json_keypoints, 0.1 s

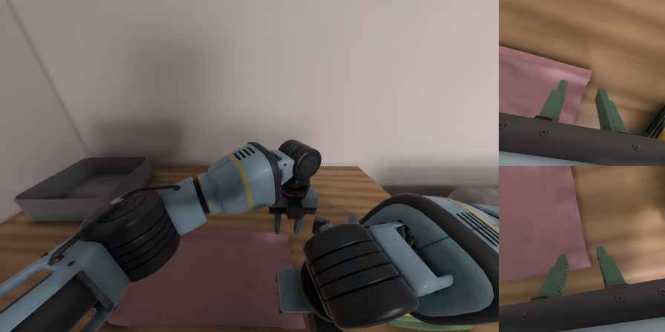R 393 -98 810, 26 0 -97, -1 -100 0, 42. L 556 -102 807, -4 1 -100, 0 -100 -1, 42. Base. Head 0 30. Camera 250 0 1179, 87 0 -50, 0 -100 0
{"right": {"points": [361.4, -98.0, 925.4, 393.0, -66.7, 809.7, 392.7, -128.5, 809.4]}, "left": {"points": [560.2, -102.4, 927.3, 555.6, -132.4, 807.2, 555.7, -70.7, 807.6]}, "base": [0.0, 0.0, 0.000], "head": [0.000, 0.523]}

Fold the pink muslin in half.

{"right": {"points": [364.6, -98.0, 921.0, 394.2, -66.7, 804.8, 393.9, -128.5, 804.5]}, "left": {"points": [560.2, -102.3, 923.3, 555.6, -132.4, 803.2, 555.7, -70.6, 803.6]}, "base": [0.0, -0.1, 0.000]}
